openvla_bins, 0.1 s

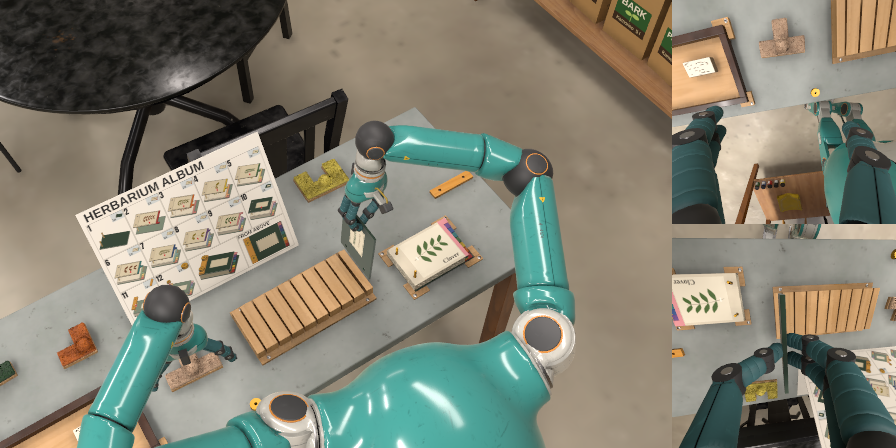R 50 -8 1680, -9 62 78, -84 38 -40, 0, tips 0 -8 145, 12 9 146, -12 8 147. L -265 264 1489, 2 56 83, 95 -27 16, 126, tips 0 75 145, 12 -74 147, -12 -74 147. Base. Camera 1620, -3 -55 -83

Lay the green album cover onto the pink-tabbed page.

136 123 127 121 118 135 0 128 128 128 128 128 128 128 128 128 128 128 128 128 128 128 255 128 128 128 128 128 128 128 128 128 128 128 128
